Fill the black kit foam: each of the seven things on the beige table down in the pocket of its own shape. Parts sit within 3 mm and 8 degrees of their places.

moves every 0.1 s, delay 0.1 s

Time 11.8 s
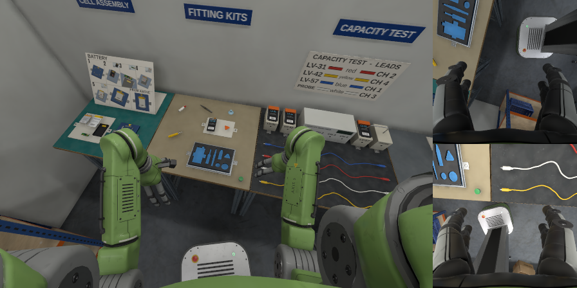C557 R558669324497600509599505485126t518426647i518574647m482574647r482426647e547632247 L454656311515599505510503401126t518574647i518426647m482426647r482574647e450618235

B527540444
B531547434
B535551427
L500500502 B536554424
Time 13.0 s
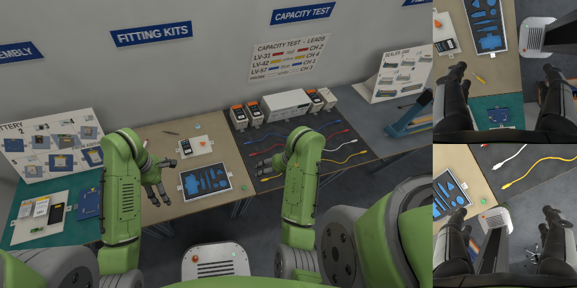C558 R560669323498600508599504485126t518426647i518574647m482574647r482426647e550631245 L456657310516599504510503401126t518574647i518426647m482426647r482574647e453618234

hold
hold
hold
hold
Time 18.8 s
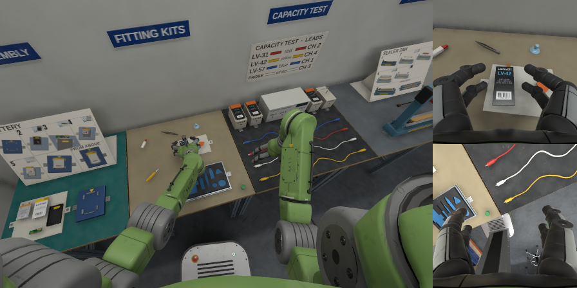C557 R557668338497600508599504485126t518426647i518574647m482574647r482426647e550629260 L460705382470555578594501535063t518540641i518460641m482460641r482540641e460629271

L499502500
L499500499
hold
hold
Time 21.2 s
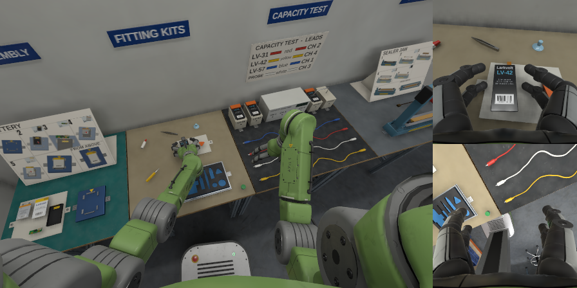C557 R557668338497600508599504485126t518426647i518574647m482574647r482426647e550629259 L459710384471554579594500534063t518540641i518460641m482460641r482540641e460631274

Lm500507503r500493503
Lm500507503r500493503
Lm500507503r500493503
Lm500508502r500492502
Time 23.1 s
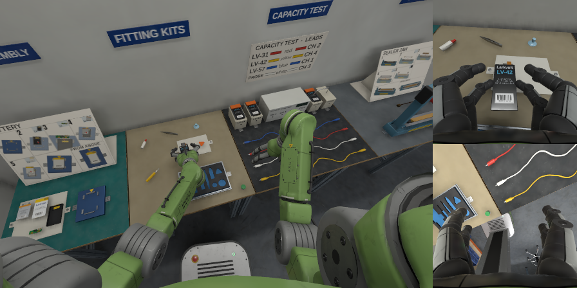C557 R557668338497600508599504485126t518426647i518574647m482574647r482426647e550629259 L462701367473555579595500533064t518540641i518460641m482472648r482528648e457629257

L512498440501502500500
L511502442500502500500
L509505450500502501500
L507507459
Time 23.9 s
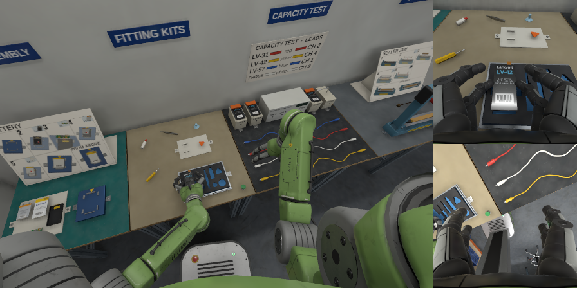C557 R557668338497600508599504485126t518426647i518574647m482574647r482426647e550629260 L470704332475555580596501529064t518540641i518460641m482472648r482528648e445628232

L500505499
L500502500
hold
hold
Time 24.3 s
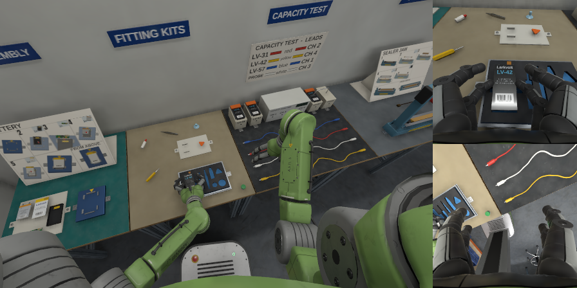C557 R557668338497600508599504485126t518426647i518574647m482574647r482426647e550629260 L469706332475555580596501529064t518540641i518460641m482472648r482528648e445629232

L500500499
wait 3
L501501498501501500500
L501503497
L501503497501501500500
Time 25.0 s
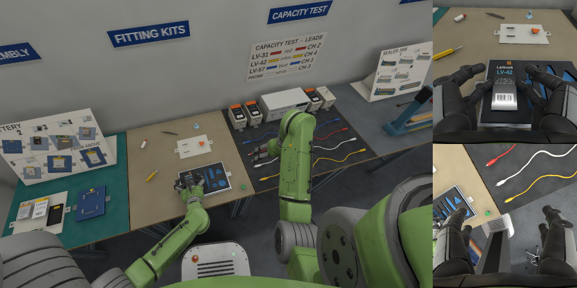C557 R557668338497600508599504485126t518426647i518574647m482574647r482426647e550629260 L470707332476554581596501528064t518540641i518460641m482472648r482528648e445629232

hold
L500500499
L500500500
hold
L500500499
hold
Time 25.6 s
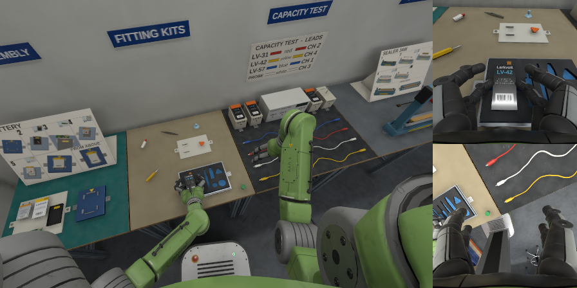C557 R557668338497600508599504485126t518426647i518574647m482574647r482426647e550629260 L470708331477554581596501528064t518540641i518460641m482472648r482528648e445629232

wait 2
Lm500491500r500509500
Lm500488500r500512500
Lm500487500r500513500
Lm500494499r500506499
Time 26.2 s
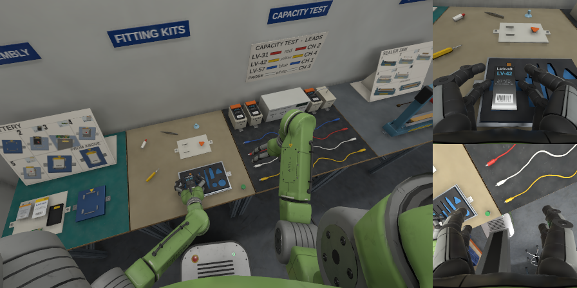C557 R557668338497600508599504485126t518426647i518574647m482574647r482426647e550629260 L470708331476554581596501528064t518540641i518460641m482464648r482536648e445629232

Lm500502499r500498499
Lm500505499r500495499
hold
hold
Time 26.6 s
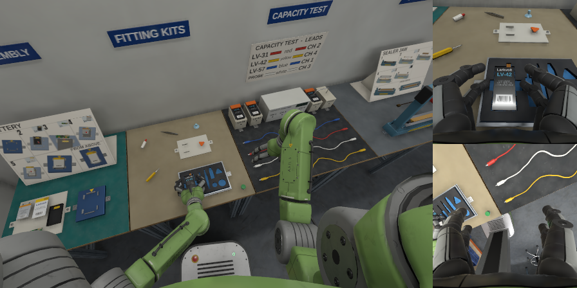C557 R557668338497600508599504485126t518426647i518574647m482574647r482426647e550629260 L470708331476554581596501528063t518540641i518460641m482463647r482536647e445629232

Lm500502500r500498500
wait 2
L500493499
L500485499
L500475499
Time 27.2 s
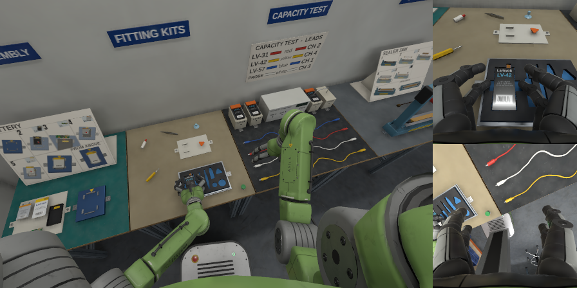C557 R557668338497600508599504485126t518426647i518574647m482574647r482426647e550629260 L470706331477554581596500528063t518540641i518460641m482466647r482534647e444629232

L500465500
L500454500
L500446500e487486485
Re500500500 L500439500e486495483
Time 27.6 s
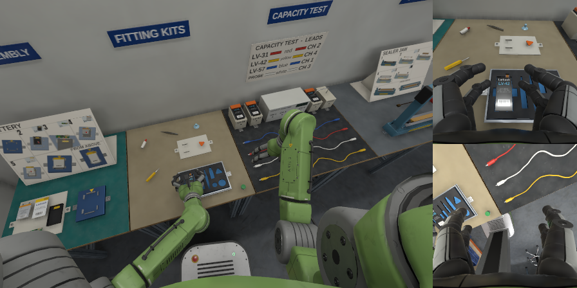C557 R557668338497600508599504485126t518426647i518574647m482574647r482426647e550629260 L470690331477554581596500527063t518540641i518460641m482466647r482534647e441623228

L499436500
L499436499
L500438500
L500445500
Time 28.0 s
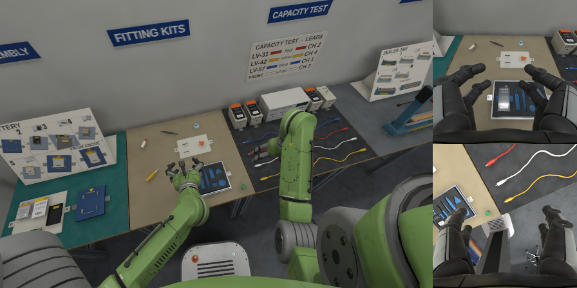C557 R557667338497600508599504485126t518426647i518574647m482574647r482426647e550628260 L470663331477554581596500527063t518540641i518460641m482466647r482534647e436618222

L500454500
L500465500
L500474500
L499483499
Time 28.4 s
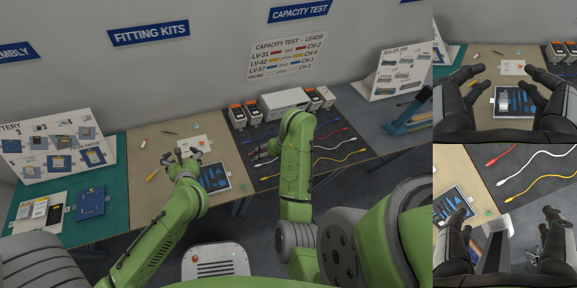C557 R557667338497600508599504485126t518426647i518574647m482574647r482426647e550628260 L470646331477554581596500527063t518540641i518460641m482466647r482534647e436618221

L500488499
L500493499
hold
hold
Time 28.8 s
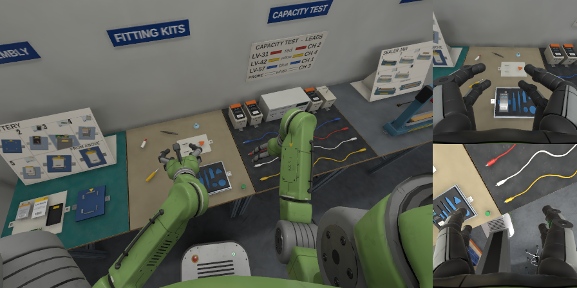C557 R557667338497600508599504485126t518426647i518574647m482574647r482426647e550628260 L470641331477554581596500527063t518540641i518460641m482466647r482534647e436618222

hold
L500499500
hold
L500499499 B499502494
B498506484
B496510471
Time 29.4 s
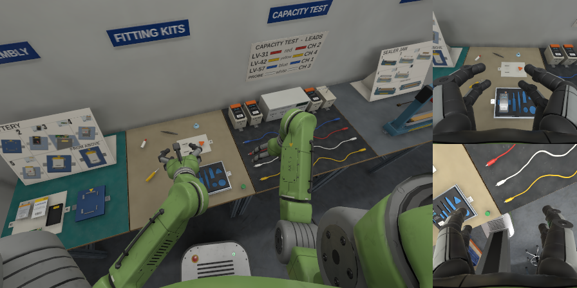C557 R557667338497600508599504485126t518426647i518574647m482574647r482426647e550628260 L470641332476554581596501528063t518540641i518460641m482466647r482534647e436618222

B494514460
B492518449
B491522441
B491524433
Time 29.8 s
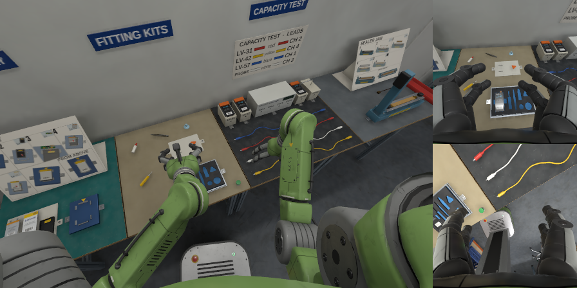C558 R557667338497600508599504485126t518426647i518574647m482574647r482426647e549628259 L470641331476554581596501528063t518540641i518460641m482466647r482534647e435618221

B490527426
B490528422
B489529419
B489529418
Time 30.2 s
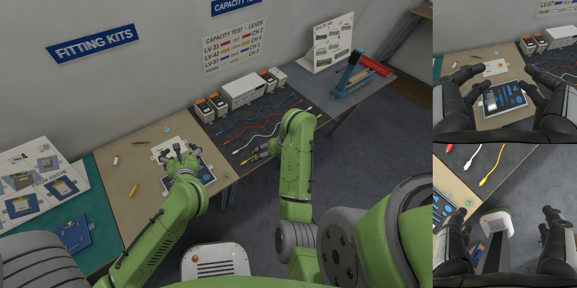C557 R557667338497600508599504485126t518426647i518574647m482574647r482426647e550628260 L470641332476554581596501528063t518540641i518460641m482466647r482534647e436618222

B489529420
B490528422
B490526428
B491523435
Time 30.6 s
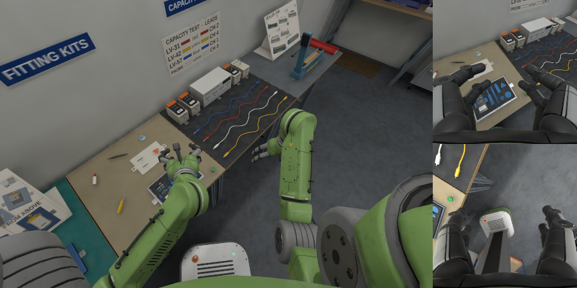C557 R557667338497600509599504485126t518426647i518574647m482574647r482426647e550628260 L470641332476554581596501528063t518540641i518460641m482466647r482534647e436618223

B492520443
B493517452
B494513462
B496509474
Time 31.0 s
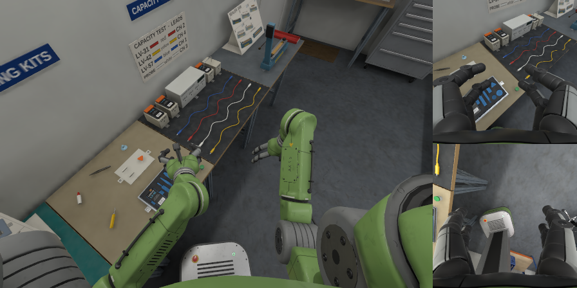C557 R557667338497600509599504485126t518426647i518574647m482574647r482426647e550628260 L470641332476554581596500528063t518540641i518460641m482466647r482534647e436618222

B498505487
hold
hold
hold
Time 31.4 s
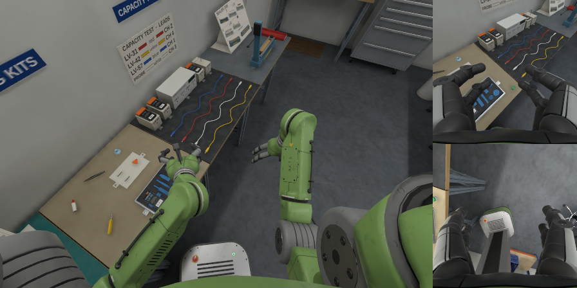C557 R557667338497600509599504485126t518426647i518574647m482574647r482426647e550628260 L470641332476554581596500528063t518540641i518460641m482466647r482534647e436618222

R500501499 L501501499
R500505499e500505500 L500505499e500505500
R500510499e500511500 L499510499e500512500
R500516499e500517500 L499516499e500518500
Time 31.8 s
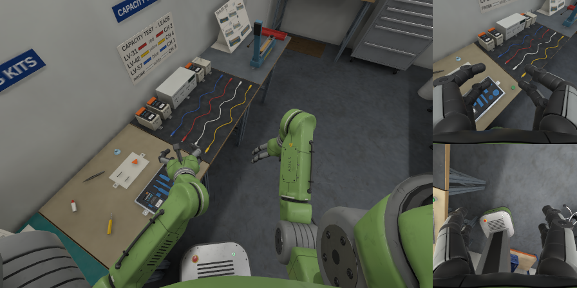C557 R557668338497600508599504485126t518426647i518574647m482574647r482426647e550628260 L470642331476554581596501528063t518540641i518460641m482466647r482534647e436618222

R500520499e500521500 L500520499e500520500
R500525499e500524499 L500526499e499522500
R500527500e500525499 L500528499e499524499
R500525499e500524499 L500525499e500524500
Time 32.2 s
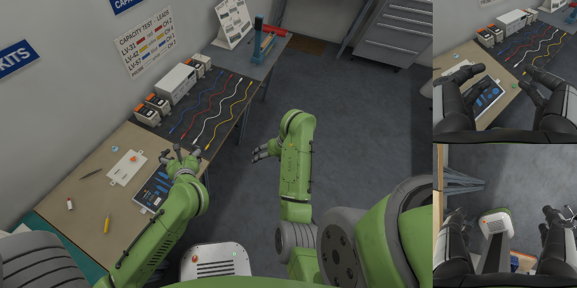C557 R557668338497600508599504485126t518426647i518574647m482574647r482426647e550630260 L470642332476554581596501528063t518540641i518460641m482466647r482534647e436620222

R500523499e500524500 L500522499e500523500
R500522499e500523500 L500521499e500523500
R500522499e500523500 L500522499e500523500
R499522499e500522500 L500522499e500523500
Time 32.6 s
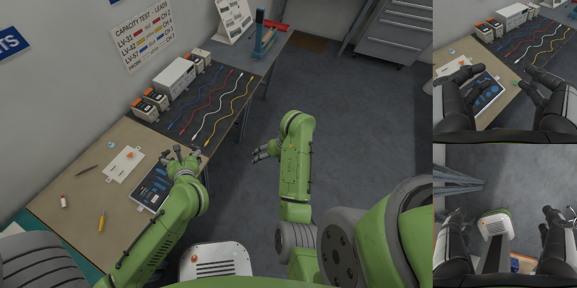C557 R557669338497600508599504485126t518426647i518574647m482574647r482426647e550629260 L470643331476554581596501528063t518540641i518460641m482466647r482534647e436619222

R499523499e500523500 L500523499e500523500
R500522499e500523500 L500522499e500523500
R500521499e500523500 L500522499e500523500
R500521499e500522500 L500521499e500523500
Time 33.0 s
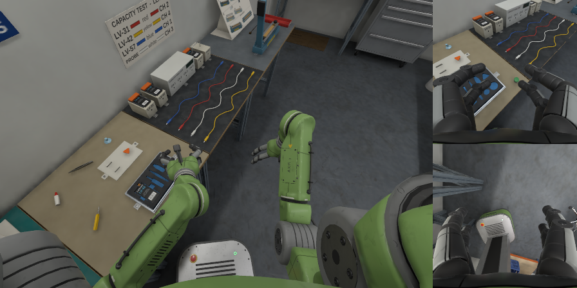C557 R557669338497600508599504485126t518426647i518574647m482574647r482426647e550629260 L470643331476554581596501528063t518540641i518460641m482466647r482534647e436619222

R500521500e500522500 L500521499e500522500
R500522500e500522500 L500522500e500522500
R500522499e500522500 L500522500e500522500
R500521499e500522500 L500521499e500522500
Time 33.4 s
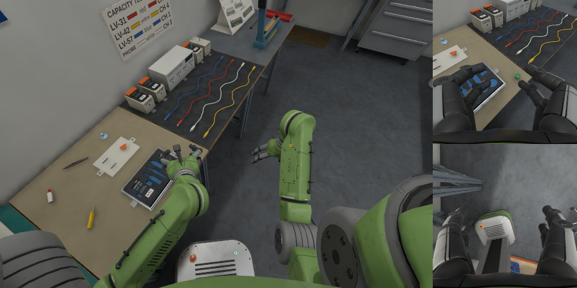C557 R557669338497600508599504485126t518426647i518574647m482574647r482426647e550629260 L470643332476554581596501528063t518540641i518460641m482466647r482534647e436619222

R500521499e500522500 L500521499e500522500
R500521499e500522500 L500521499e500521500
R500519499e500521500 L500519499e500521500
R500514500e500518501 L500514499e500519500
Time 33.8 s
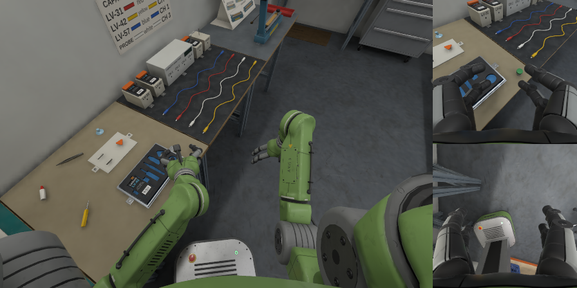C557 R557669338497600508599504485126t518426647i518574647m482574647r482426647e550629260 L470643332476554581596501528063t518540641i518460641m482466647r482534647e436619222

R500508500e500511501 L500508499e500513500
hold
hold
L493500500500499500500i500501498m500493498r500507498e501503497
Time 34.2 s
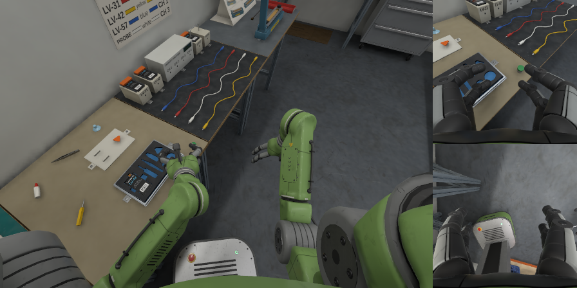C557 R557667338497600509599504485126t518426647i518574647m482574647r482426647e550628260 L470641331477554581596500528063t518540641i518460641m482466647r482534647e436619222

Re500501500 L485501501500498500500t500496496i500507491m500497491r500503491e502508495
L474500503500495500500t500489490i500512490m500503484r500497484
L464500504500491500500i500512492m500507486r500493486
L453501505500484500500t500493494i500510497m500509492r500491492
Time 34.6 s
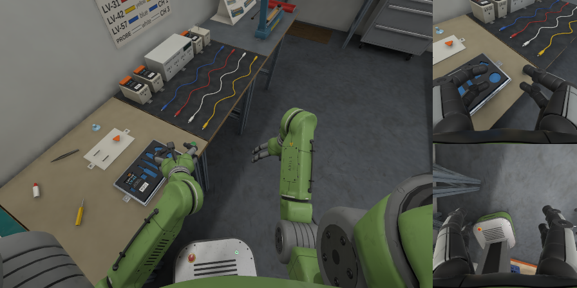C557 R557666338497600509599504485126t518426647i518574647m482574647r482426647e550627260 L464640332474554580595500531051t518535637i518467634m482465639r482535639e437620220

L444501505500479500500t500498498m500510498r500490498
L439501506500474501500t500498499i500505500m500511499r500489499
L437501506500470501500t500496500i500505500m500505500r500495500
L436501506500467500500t500494500m500504500r500496500
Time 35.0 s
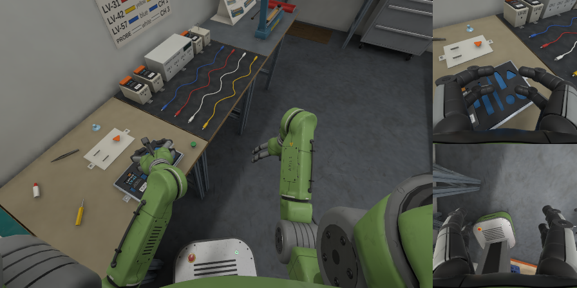C557 R557666338497600509599504485126t518426647i518574647m482574647r482426647e550627260 L441641335453554570583500555035t518528631i518477631m482477631r482523631e443621220

L435501506500465500500t500494500
L435501506500463500500
L435502506500462501500t500499500
L434502505500461501500t500498499i500506498m500506498r500494498
